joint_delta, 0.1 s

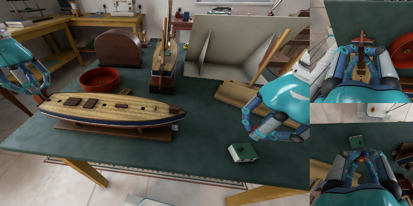R joints 65 49 -80 125 69 -81 41, 328 -164 112, 1 0 -100, 65 76 1, 9, tips 0 -11 123, 11 0 123, 0 12 123, -11 0 123. L joints 53 88 -75 119 -94 65 94, 342 399 121, -5 -5 -100, 63 78 -7, 13, tips 0 12 121, 14 0 121, 0 -15 122, -14 0 121. Torso joints 481. Base. Head 12 44. Camera 157 17 318, 70 15 -70, 21 -98 0

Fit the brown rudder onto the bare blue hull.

R500500500500500500500491t500514492i480500488m500479487r521500486 L496492496496489500506487t501477483i462499461m502539458r535499470 B500500500
